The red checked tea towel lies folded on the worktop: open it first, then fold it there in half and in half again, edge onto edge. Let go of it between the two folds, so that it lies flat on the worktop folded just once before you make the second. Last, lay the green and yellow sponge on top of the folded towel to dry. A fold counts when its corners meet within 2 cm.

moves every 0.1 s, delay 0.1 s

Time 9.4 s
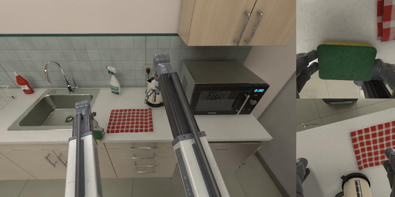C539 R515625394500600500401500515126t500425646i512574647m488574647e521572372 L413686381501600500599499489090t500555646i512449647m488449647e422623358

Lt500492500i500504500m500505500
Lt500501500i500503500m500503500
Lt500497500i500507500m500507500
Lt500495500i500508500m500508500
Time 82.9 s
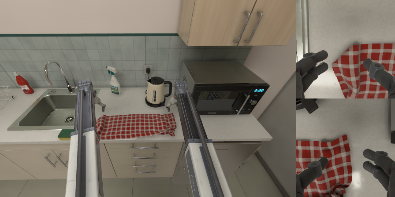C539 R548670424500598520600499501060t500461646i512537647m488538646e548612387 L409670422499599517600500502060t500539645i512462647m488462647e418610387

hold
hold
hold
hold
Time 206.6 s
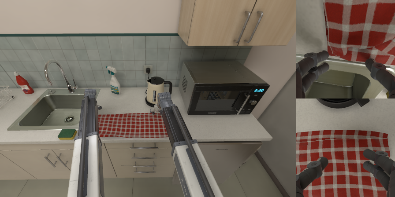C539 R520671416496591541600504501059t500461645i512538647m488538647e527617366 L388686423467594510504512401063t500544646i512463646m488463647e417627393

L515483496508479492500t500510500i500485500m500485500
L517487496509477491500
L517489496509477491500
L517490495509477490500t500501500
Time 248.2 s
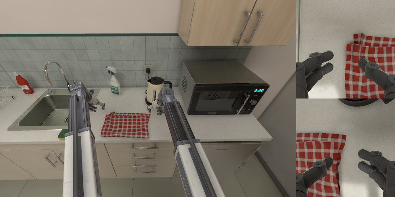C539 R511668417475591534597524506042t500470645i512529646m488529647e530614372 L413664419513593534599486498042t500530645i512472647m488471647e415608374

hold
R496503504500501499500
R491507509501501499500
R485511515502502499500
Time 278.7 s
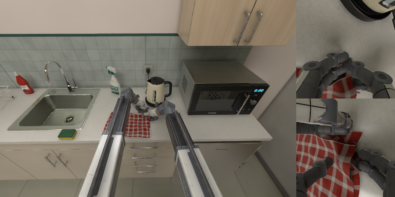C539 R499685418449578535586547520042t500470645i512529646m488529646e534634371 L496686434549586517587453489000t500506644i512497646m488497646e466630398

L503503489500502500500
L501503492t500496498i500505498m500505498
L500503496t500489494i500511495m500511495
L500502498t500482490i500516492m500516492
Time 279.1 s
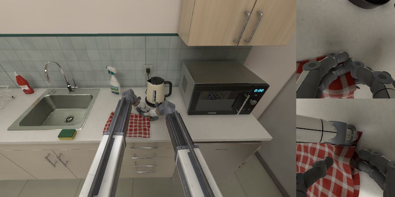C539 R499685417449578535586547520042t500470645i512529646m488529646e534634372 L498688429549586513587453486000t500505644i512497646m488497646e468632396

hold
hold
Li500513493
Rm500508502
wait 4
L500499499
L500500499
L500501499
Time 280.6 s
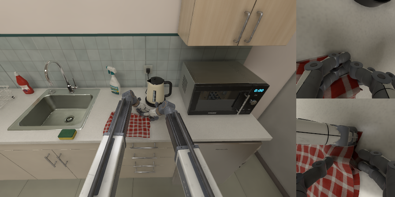C539 R499685418449578535586547520042t500470645i512529646m488529647e534634372 L498689429549586514587453486000t500503643i512500645m488500645e467633396

hold
Rm500509501 L501500499
hold
hold
L500499499
hold
hold
hold
hold
hold
hold
Rm500508501
hold
hold
hold
hold
hold
hold
hold
hold
hold
hold
Rm500508502
hold
hold
hold
hold
hold
hold
Rm500509501
hold
hold
hold
hold
hold
hold
hold
hold
hold
hold
hold
hold
hold
hold
hold
hold
hold
hold
Rm500508501
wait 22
Rm500509502
hold
hold
hold
hold
hold
hold
hold
hold
hold
hold
Rm500508501
hold
hold
hold
hold
hold
hold
hold
hold
hold
hold
Rm500509501
hold
hold
hold
hold
hold
hold
hold
hold
Rm500508501
hold
hold
hold
hold
hold
hold
R506491496
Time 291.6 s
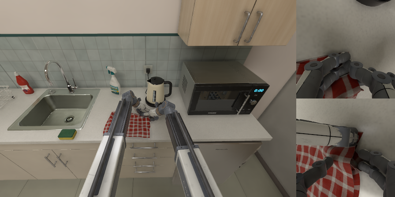C539 R499685418449578535586547520042t500470645i512529646m488529646e534634372 L498690429549586514587453486000t500503643i512500645m488500645e467634396

R509482491499501500500m500508502
R500479479497503499500m500502501
R488483467494504498500m500495499
R479488462492506497500m500493499
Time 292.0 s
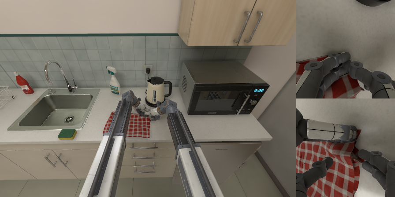C539 R501680413450579534586547518045t500470645i512529646m488536648e534629368 L498690429549586513587453486000t500503643i512500645m488500645e467634396

R474494461491506497500
R471499463492506497500
R470503466494505498500
R472508474496503499500
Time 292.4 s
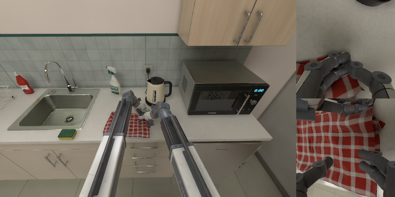C539 R491677398456585529589545505042t500470645i512529646m488530647e523624356 L498690429549586513587453486000t500503643i512500645m488500645e467634396

R477513483
R487515492
R495514497
R500508499
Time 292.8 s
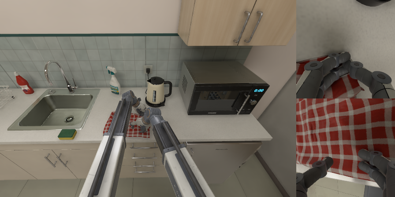C539 R481682390458586527590544501042t500470645i512529646m488530647e515628350 L498690429549586513587453486000t500503643i512500645m488500645e468634396

R500502499
hold
R500499499
Rm500501500
hold
hold
hold
hold
hold
Rm500502500
hold
hold
hold
hold
hold
hold
hold
Rm500502501
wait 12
Rm500503500
hold
hold
hold
Rm500502501
hold
hold
hold
hold
hold
hold
hold
hold
R500500499 L500500499
hold
hold
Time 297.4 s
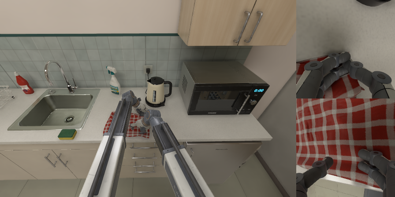C539 R481685390457586527590544501042t500470645i512529646m488529647e515630350 L498690429549586514587453486000t500503643i512500645m488501645e467634396

L501500500
L501500503
L501500506
Rm500503500 L501500507
L501500507
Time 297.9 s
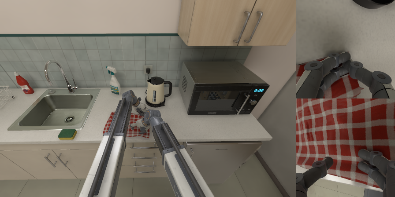C539 R481685390458586527590544501042t500470645i512529646m488529647e515630350 L498690431549586513587453486000t500503643i512500645m488501645e468634397

R500500499 L501500507
Rm500503501 L501500507
L501500507
L501500507
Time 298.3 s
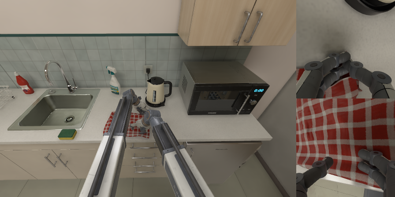C539 R481685390457586527590544501042t500470645i512529646m488529646e515630350 L498690434549586513587453486000t500503643i512500645m488501645e468634400

R500500499 L501500507
Rm500504501 L501500506
hold
hold
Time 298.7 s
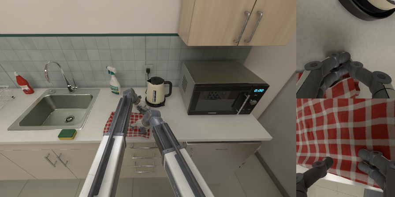C539 R481685390458586527590544501042t500470645i512529646m488529646e515630350 L498690437549586513587453486000t500503643i512500645m488501645e468634403

hold
hold
hold
hold
hold
hold
hold
hold
hold
hold
Rm500505502
hold
hold
hold
Rm500505501
hold
hold
hold
hold
hold
hold
Rm500506500
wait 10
Rm500505502
hold
hold
Rm500505501
hold
hold
Rm500505501 L501500501500499500500
L501500502501498500500
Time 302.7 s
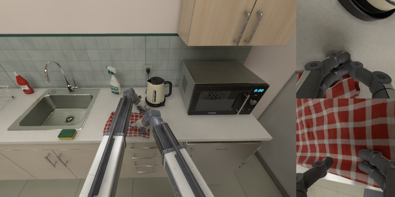C539 R481685390458586527590544501042t500470645i512529646m488529647e515630350 L498690437549586513587453486000t500503643i512500645m488501645e468634403

L500500502502496501500
L500501503503494501500
L500500504503494501500
L500500504503494501500
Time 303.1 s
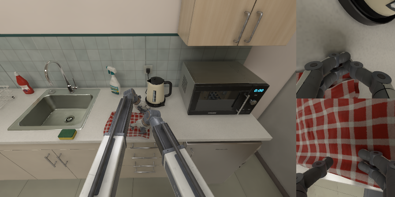C539 R481685390458586527590544501042t500470645i512529646m488529647e515630350 L498690438547586518588454491000t500503643i512500645m488501644e469634402

L500500505503493501500
L500500504503493501500
L500500504503494501500
R500500499500500500500 L500500503502495501500
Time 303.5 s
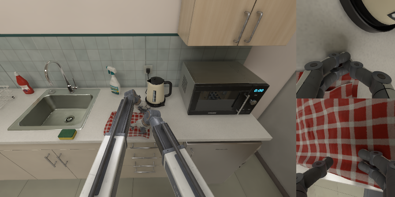C539 R481685390458586527590544501042t500470645i512529646m488529647e515630350 L498690440544586525589455497000t500503643i512500645m488501644e470634400

L500501503502496501500
L501500502
L501500501501498500500
hold
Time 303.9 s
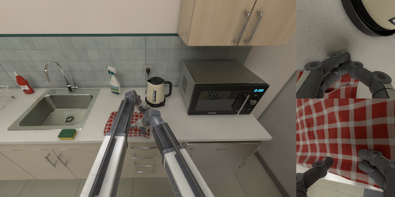C539 R481685390458587527590544501042t500470645i512529646m488529647e515630350 L498690441542586529590456501000t500503643i512500645m488501644e471634398

hold
hold
hold
Rm500504501
hold
hold
hold
hold
hold
hold
hold
Rm500504500
hold
hold
hold
hold
Rm500503501
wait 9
Rm500502502
hold
hold
Rm500503501
hold
hold
Rm500503500
hold
L501498501
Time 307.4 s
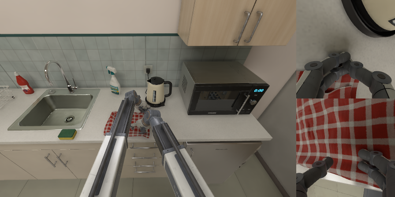C539 R481685390458587527590544501042t500470645i512529646m488529647e515630350 L498690441542586529590456501000t500503643i512500645m488501644e471634398

L501493500
L500488497500500501500t500487492i500511494m500510494
L496483492500500503500t500499498i500498499m500497499
Rm500504500 L492482490499501506500t500518502i500485501m500482502
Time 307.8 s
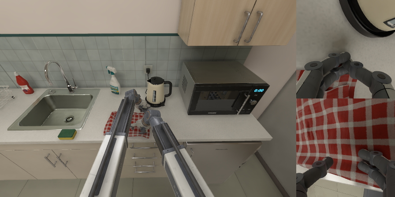C539 R481685390458587527590544501042t500470645i512529646m488529647e515630350 L498687440541587529590457502000t500503643i512500645m488500645e471632397

L489483488498501508500t500522502i500472501m500476501
L489486488498501508500t500522503i500475502
R500500499 L490487488499501507500t500514501m500484501
Rm500503501 L492490490499501506500
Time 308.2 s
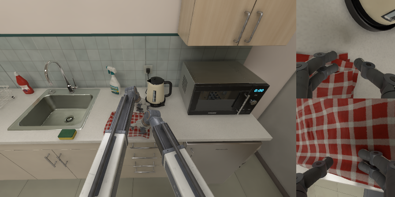C539 R481685390458587527590544501042t500470645i512529646m488529646e515630350 L493681435532591527594467501031t500525646i512475647m488478646e472624394

L494492493499500505500
L496494495499500503500
hold
Rm500504502
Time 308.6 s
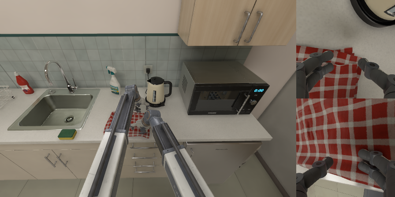C539 R481685390458587527590544501042t500470645i512529646m488529646e515630350 L491679433527593525596472501041t500530646i512472647m488472647e473621392

hold
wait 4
R503495502 L489497500
R506490506501500499500 L476496502501500501500
R509484510 L463495503502499501500
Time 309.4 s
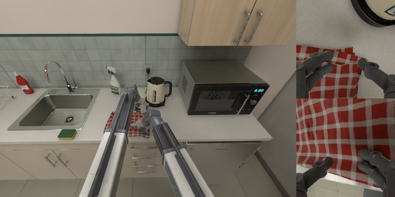C539 R482684390458587527590544501042t500470645i512529646m488530647e515629350 L489679433527593525596472501041t500530646i512471647m488472647e472621392

R512481513501500498500m500498499 L457494503502499501500
R514481520502501497500 L454494504502499501500
R514484528503501496500m500497499 L455496505502499501500
R514491537504501495500 L462500504502499501500
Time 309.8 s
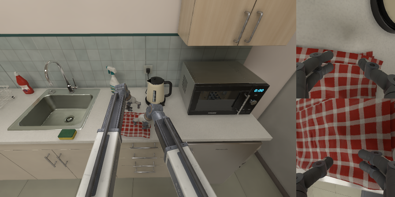C539 R486678396461587529591541501043t500470645i512529646m488531647e518624355 L472677435525593528596474501041t500530646i512471647m488472647e458619392

R514496543505501494500 L471502503502500502500
R512500545506502493500 L479504503502500502500
R511503544506502493500 L483504502502499501500
R510505544505502493500 L484505502502499500500
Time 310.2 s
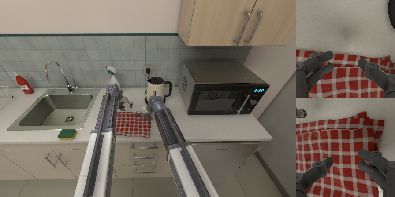C539 R492676414468588535594533502042t500470645i512529646m488529647e518622368 L459678437523592531597475501041t500530646i512471647m488472647e448620393

R510505543505502493500 L485505502502500501500
R509506538505502494500 L487506502502500501500
R508507530504501495500 L490507501
R505510517503501497500 L494509500
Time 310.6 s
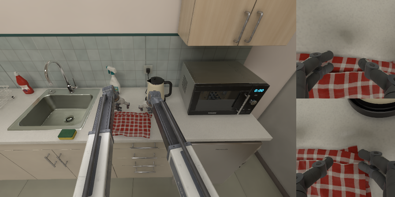C539 R496679432478588541597524501042t500470645i512529646m488529647e516624383 L452681438522592533597476501041t500530646i512471647m488472647e443623393

R502512506 L498511499
R501509499 L500507499
hold
hold
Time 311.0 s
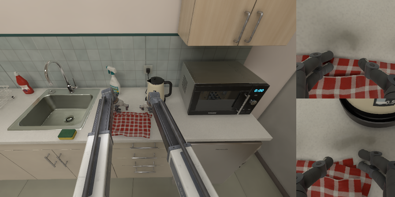C539 R497683437481588544598521501042t500470645i512529646m488529647e515628386 L451685438522592534597476501041t500530646i512471647m488472647e441627393

R500498499
L501499499
hold
hold
L501498499
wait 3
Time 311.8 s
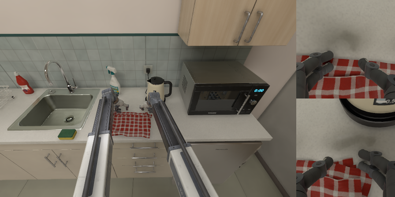C539 R497683437481588544598521501042t500470645i512529646m488529647e515629386 L451685438522592534597476501041t500530646i512471647m488472647e442627393

R496499499 L501499499
R492499499 L501500499
R490500499 L500501499
R491502499 L500501499
R494503498 L500501499
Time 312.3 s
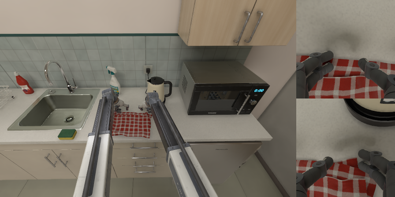C539 R495684437481588544598521501042t500470645i512529646m488529647e513629386 L451686438522592534597476501041t500530646i512471647m488472647e442627393

R497504498 L501501498
R500503499
R500502499 L501500499
R501501499
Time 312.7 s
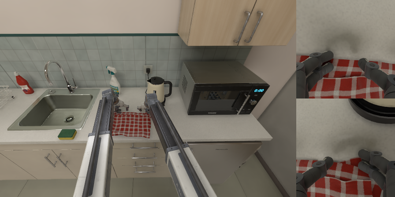C539 R493686437481588544598521501042t500470645i512529646m488529647e511630386 L451687438522592534597476501041t500530646i512471647m488472647e442628393

hold
L500499499
hold
Rm500502500 Lm500499500
hold
Rm500502501
Lm500498500
Rm500502501 L499499499
Rm500503501 L495500499
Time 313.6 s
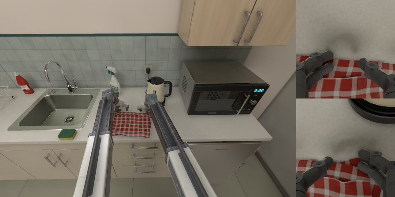C539 R493686437481588544598521501041t500470645i512529646m488528646e512631386 L451687438522592534597476501041t500530646i512471647m488472647e442628393

L492500499m500498500
L492499499
L492499499
R500500499 L491499499
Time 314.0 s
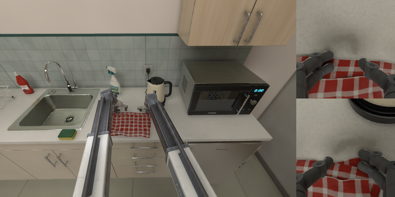C539 R493686437481588544598521501041t500470645i512529646m488528646e512631386 L448687438522592534597476501041t500530646i512471647m488472646e439629393

Rm500504501 L491499499m500496501
L492499499
L494499499
Lm500495501
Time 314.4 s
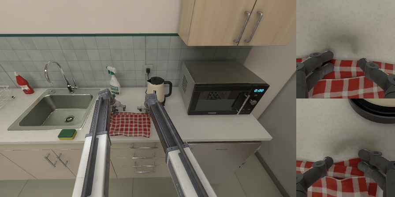C539 R493686437481588544598521501041t500470645i512529646m488528646e511631386 L445687438522592534597476501041t500530646i512471647m488472646e436629393

hold
hold
Lm500494501
Rm500504501
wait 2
L498500500m500494502
L496499500
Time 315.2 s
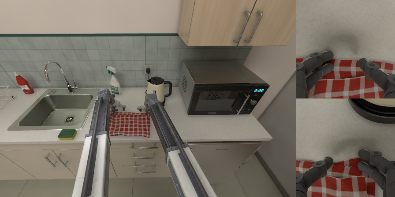C539 R493686437481588544598521501042t500470645i512529646m488529646e511631386 L444687438522592534597476501041t500530646i512471647m488472646e436629393

Rm500505502 L494499500
L494500499
L494500499
L493499500m500493501
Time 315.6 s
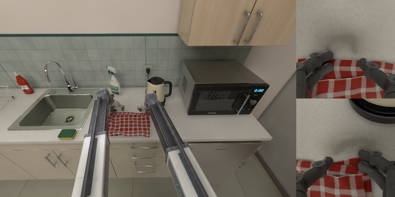C539 R493686437481588544598521501042t500470645i512529646m488529647e511631386 L442687438522592534597476501041t500530646i512471647m488472647e434629393

Rm500505501 L494499500
hold
hold
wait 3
R501491499m500505500 L500489499
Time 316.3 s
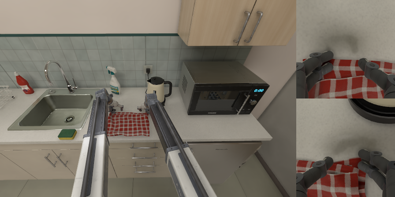C539 R493686437481588544598521501042t500470645i512529646m488529647e511631386 L440687438522592534597476501042t500530646i512471647m488471647e432629393

R504481499 L500479497501500500500
R514477498499499500500m500501500 L498474492m500499500
R522480497498499500500m500497499 L496476488m500504499
R518488498 L497485491501499499500m500505499
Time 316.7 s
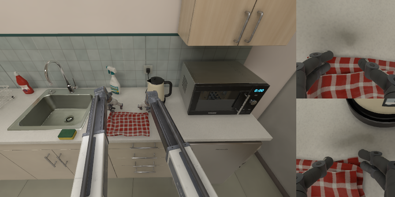C540 R495680437481588543598521501044t500470645i512529646m488533647e514626386 L440681437522591534597476501044t500530646i512471647m488466648e432623391

hold
L500498499500500500500
Rm500499500
R500498497 L500498497
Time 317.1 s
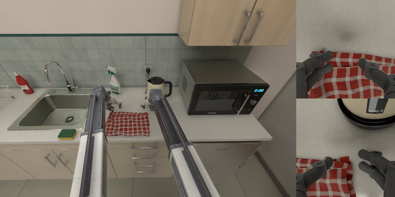C539 R500678437480589542598521502042t500470645i512529646m488530646e517623386 L439677435522591535597476502042t500530646i512471647m488470647e431621389

R500497486 L499498487
R499496474 L497497476
R498495461 L495496464
R498495453 L495496457
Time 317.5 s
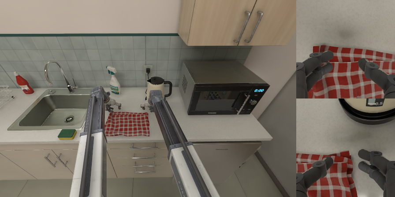C540 R498673430481589542598521501042t500470645i512529646m488529646e515619379 L437673429522591535597476501042t500530646i512471647m488471647e429616383

R499496450 L495497453
R499498450499500501500 L494499453498501500500
R498501450498500503500 L493502453497501500500
R498503451497499503500 L493503455496501500500
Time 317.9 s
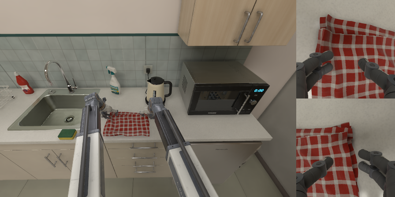C539 R499676412480589542598521501042t500470645i512529646m488529646e518622362 L436676412522591534597476501042t500530646i512471647m488471647e430620367

R499503456497499503500 L495504459496501500500
R499503464497499503500 L496504466496501500500
R500502473498500502500 L497503474
R500501480499500502500 L498501482498501501500
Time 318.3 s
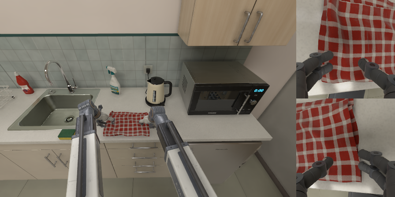C539 R498678393476589538597526502042t500470645i512529646m488529646e520623346 L433678395523593530597476501042t500530646i512471647m488471647e428621353

R500500489499500501500 L499500490
R500500496
hold
hold
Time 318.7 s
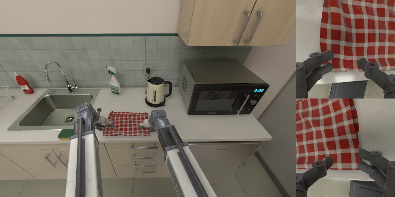C539 R498679388474589537596527501042t500470645i512529646m488529646e521624342 L433679390522593528597476501042t500530646i512471647m488471647e428621350

R499500498500496501500 L500500499
R498501497499492502500 L500502499
R498503496499488502500 L500503499
R497504495498486503500 L500504499500500499500
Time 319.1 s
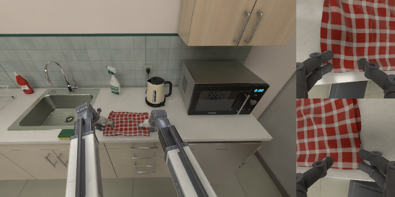C539 R497679388471589535596528506042t500470645i512529646m488529646e522624342 L432680390522593528597476501042t500530646i512471647m488471647e428622350

R496504494498485503500 L499505498
R496504495498485503500 L499506498
R497506495498487503500 L500507499
R498507496499490502500 L501508499
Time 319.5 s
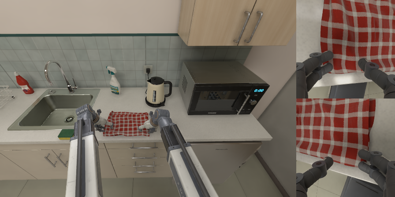C539 R495681386461589526591532525042t500470645i512529646m488529646e525626346 L432682390523593528597475501042t500530646i512471647m488471647e427624350

R499508497499494501500 L500508499
R500507498 L500507499
R500504499 L500504499
hold
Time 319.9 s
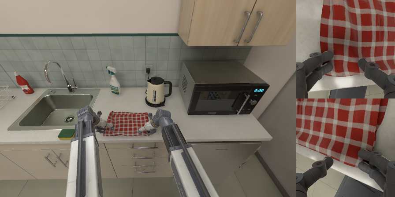C539 R495685385458588520588535533042t500470645i512529646m488529646e526629348 L432686390523593528597475501042t500530646i512471647m488471647e427627350

hold
hold
L501500499
hold
L500501499
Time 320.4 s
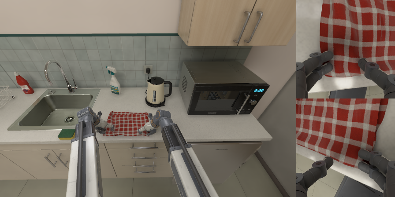C539 R494685385458588520588534533042t500470645i512529646m488529646e526629348 L432687390523593528597476501042t500530646i512471647m488471646e427627350

R500500500m500500501
hold
Rm500501501
hold
hold
Rm500503501
Lm500498501
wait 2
R500500501
R499500504m500504500
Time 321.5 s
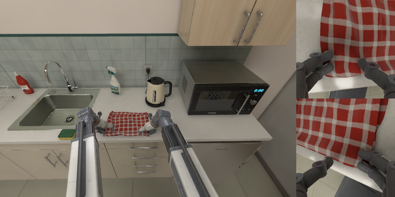C539 R494685385458588520588534533041t500470645i512529646m488528647e526629348 L432687390523593528597476501041t500530646i512471647m488472646e427627350

R499500506
R498500507m500504501 Lm500497501
R498499508m500504501
R498500508
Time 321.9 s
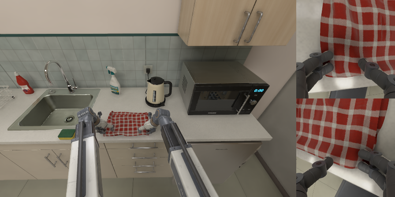C539 R494685387458588520588534533041t500470645i512529646m488528646e525630350 L432687390523593528597476501041t500530646i512471647m488472646e427627350

R498500507m500504501
R498500507
R498500507
R498500508
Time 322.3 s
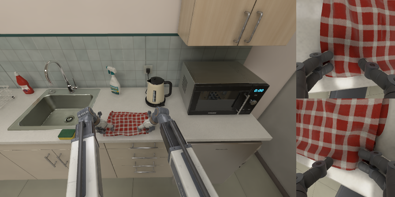C539 R493685391458588520588534533042t500470645i512529646m488529646e524630354 L432687390523593528597476501041t500530646i512471647m488472646e427627350

R499500506
Lm500497501
R500499500m500505501
hold
R500500500
Rm500504501 Lm500496502
